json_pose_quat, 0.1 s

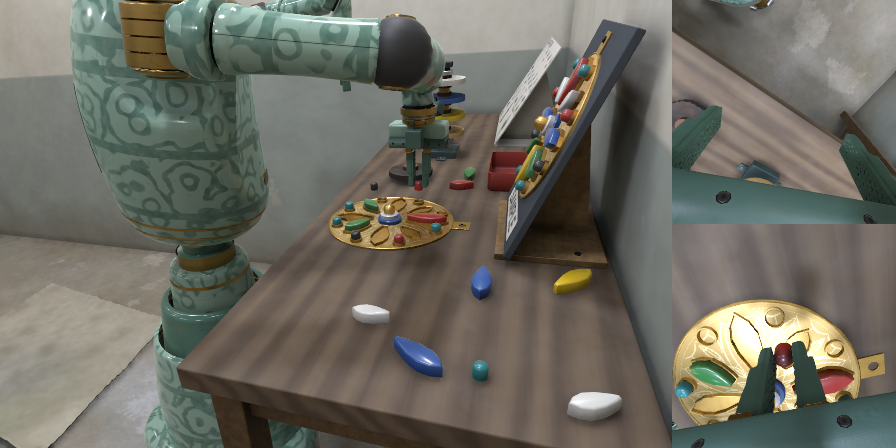R 470 -20 63, -1 -1 -100, 90 -43 0, 17. L 353 359 221, 1 0 -100, 0 100 0, 110. Base. Camera 281 -929 388, 1 91 -41, 100 -5 -8
{"right": {"position": [0.470, -0.020, 0.063], "rotation": [0.004, 0.845, 0.535, -0.006], "gripper": 0.017}, "left": {"position": [0.353, 0.359, 0.221], "rotation": [0.006, 0.000, 1.000, 0.002], "gripper": 0.110}, "base": [0.000, 0.000, 0.000]}

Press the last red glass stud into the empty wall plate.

{"right": {"position": [0.473, -0.002, 0.049], "rotation": [0.002, 0.844, 0.536, -0.002], "gripper": 0.008}, "left": {"rotation": [0.006, 0.000, 1.000, 0.001]}}
